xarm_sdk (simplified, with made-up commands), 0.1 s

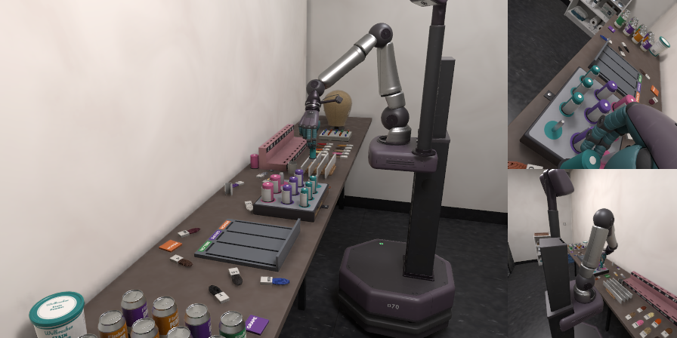R 362 266 186, 0 -1 -100, -1 100 -1, 18, tips 15 31 124, 24 64 125, 7 63 125, -10 42 56, -22 41 51. Base. Camera 42 1848 642, 32 -89 -33, -94 -33 -3
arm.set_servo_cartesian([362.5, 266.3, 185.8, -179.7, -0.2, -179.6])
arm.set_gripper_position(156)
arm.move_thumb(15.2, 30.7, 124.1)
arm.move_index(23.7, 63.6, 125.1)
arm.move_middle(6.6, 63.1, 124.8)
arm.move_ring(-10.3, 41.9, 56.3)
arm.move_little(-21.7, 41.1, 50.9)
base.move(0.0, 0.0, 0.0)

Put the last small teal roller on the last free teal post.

arm.set_servo_cartesian([341.2, 330.2, 184.0, -180.3, 0.0, -170.6])
arm.set_gripper_position(24)
arm.move_thumb(16.2, 43.4, 120.6)
arm.move_index(22.6, 56.5, 123.3)
arm.move_middle(5.5, 57.7, 123.0)
arm.move_ring(-10.5, 42.2, 56.2)
arm.move_little(-21.0, 40.3, 51.3)
